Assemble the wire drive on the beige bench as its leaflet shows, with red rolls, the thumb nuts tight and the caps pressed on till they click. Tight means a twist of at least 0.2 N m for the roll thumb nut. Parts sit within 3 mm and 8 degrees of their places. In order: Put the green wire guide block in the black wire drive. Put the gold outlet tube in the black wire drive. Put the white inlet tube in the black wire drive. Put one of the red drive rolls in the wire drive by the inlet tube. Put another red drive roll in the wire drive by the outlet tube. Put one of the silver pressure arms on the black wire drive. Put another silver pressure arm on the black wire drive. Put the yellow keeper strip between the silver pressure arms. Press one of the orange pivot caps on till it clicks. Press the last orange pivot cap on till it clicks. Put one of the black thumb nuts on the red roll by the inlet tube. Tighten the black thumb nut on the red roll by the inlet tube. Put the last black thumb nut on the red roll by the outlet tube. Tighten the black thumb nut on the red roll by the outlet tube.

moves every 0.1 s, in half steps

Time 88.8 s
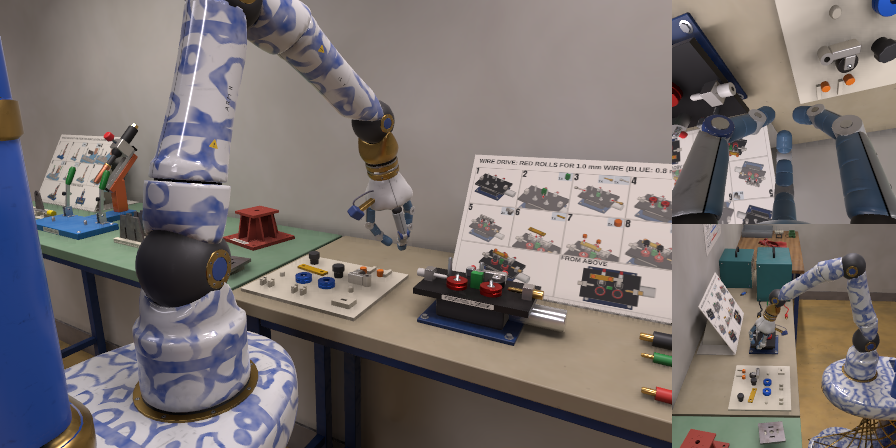C515 R529569474521594527469481593023t500481647i517509646m483510647e465468409

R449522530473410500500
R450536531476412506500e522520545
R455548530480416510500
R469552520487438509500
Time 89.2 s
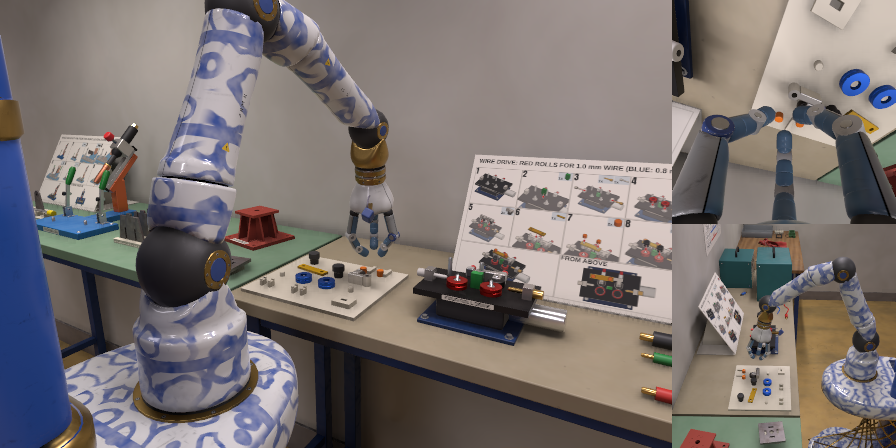C515 R518576481504599517417494556023t500481647i517509646m483510647e470472417

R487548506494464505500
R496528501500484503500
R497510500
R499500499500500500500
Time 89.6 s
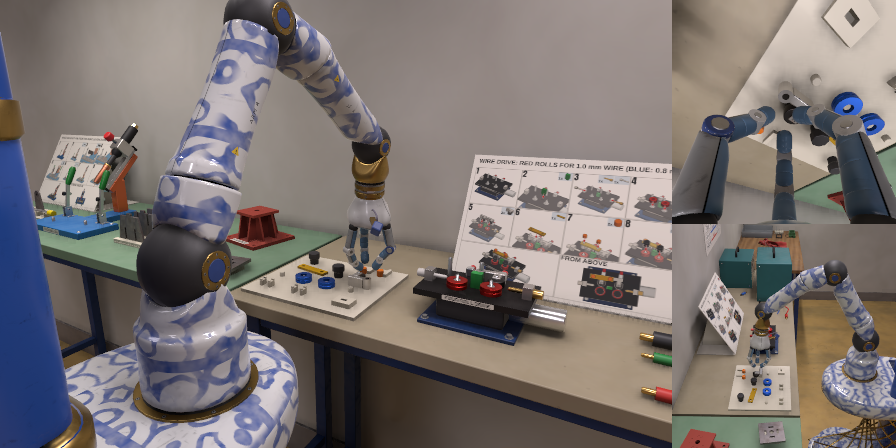C515 R516583482499599514409493541023t500481647i517509646m483510647e474475421

hold
hold
R501494483500498500500
R502492466500494500500
